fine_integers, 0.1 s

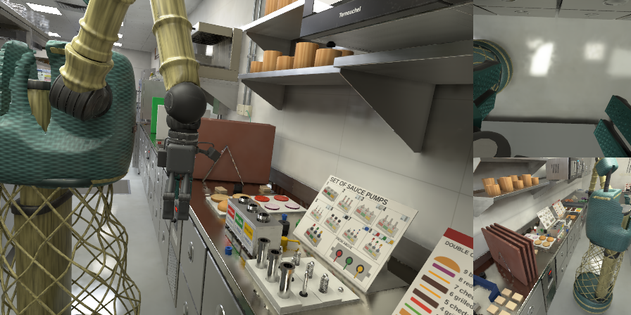R 426 -597 293, 0 0 -100, 0 -100 0, 112. Base. Camera 461 -1249 544, 12 97 -19, 99 -10 11
42577,-59712,29342,-31405,3,9,11189,0,0,0

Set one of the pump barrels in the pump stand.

43013,-59488,29254,-31410,9,3,11200,-15,0,-2
